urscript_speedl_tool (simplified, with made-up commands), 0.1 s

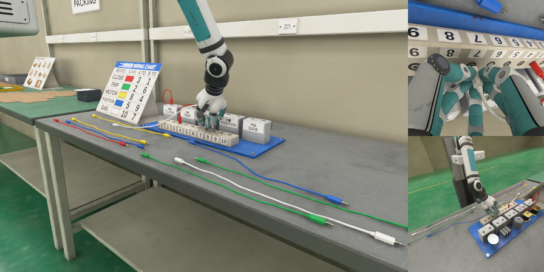R 15 234 942, -13 85 51, -22 -52 83, 6, tips 0 -14 140, 11 2 146, 4 10 145, -6 7 144, -9 -3 145. Camera 302, 0 29 96, 100 -2 0

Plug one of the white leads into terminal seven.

speedl(in_tool([-0.003, 0.011, -0.015, -0.02, 0.02, 0.04]), a=5)
rq_move(255)
set_thumb([0.000, -0.016, 0.008])
set_index([0.028, -0.010, 0.021])
set_middle([0.018, 0.026, 0.023])
set_ring([-0.016, 0.022, 0.022])
set_little([-0.022, -0.007, 0.021])
